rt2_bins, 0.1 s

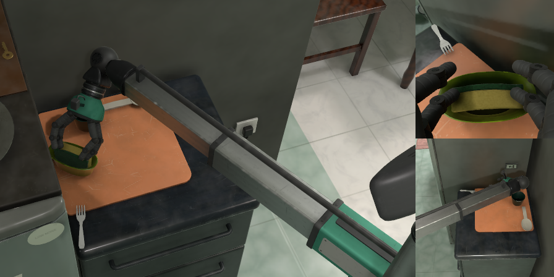R 166 984 93, -77 0 -64, 1 100 0, 63, tips 18 -40 146, 18 40 147, -18 40 147, -18 -40 147. Camera -666 344 1534, 57 19 -80, 40 -91 7

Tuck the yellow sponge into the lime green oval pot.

0 128 127 135 127 137 128 127 128 128 128 128 128 128 128 128 128 128 128 128
